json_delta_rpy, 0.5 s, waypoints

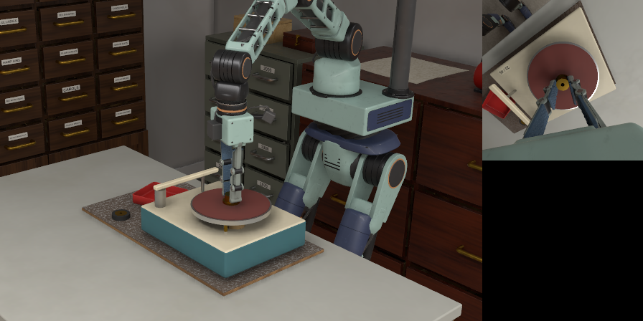R 628 221 145, -2 0 -100, 30 95 -1, 27. Base. Camera 1704 1394 828, -64 -68 -36, -73 68 2

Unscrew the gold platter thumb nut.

{"arm": {"position": {"x": 2.1, "y": -0.8, "z": 2.1}, "rotation": {"roll": 0.9, "pitch": -1.1, "yaw": 64.1}, "grip": 0.12}, "base": {"forward": 0.0, "left": -0.1, "turn_left": 0.0}}
